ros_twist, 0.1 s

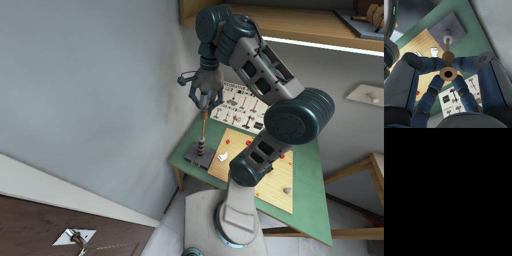R 419 109 431, 0 0 -100, 95 -30 0, 24, tips 0 -21 158, 22 0 157, 0 22 157, -22 0 157. Base. Camera 17 163 771, 64 0 -77, 0 -100 0

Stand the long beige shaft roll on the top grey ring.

twist: {linear: {x: -0.003, y: 0.000, z: -0.044}, angular: {x: 0.00, y: 0.00, z: 0.00}}
gripper: {position: 0.009}
thumb: {thumb_x: 0.000, thumb_y: 0.000, thumb_z: 0.000}
index: {index_x: 0.000, index_y: 0.000, index_z: 0.000}
middle: {middle_x: 0.000, middle_y: 0.000, middle_z: 0.000}
ring: {ring_x: 0.000, ring_y: 0.000, ring_z: 0.000}
cmd_vel: {linear: {x: 0.000, y: 0.000}, angular: {z: 0.00}}
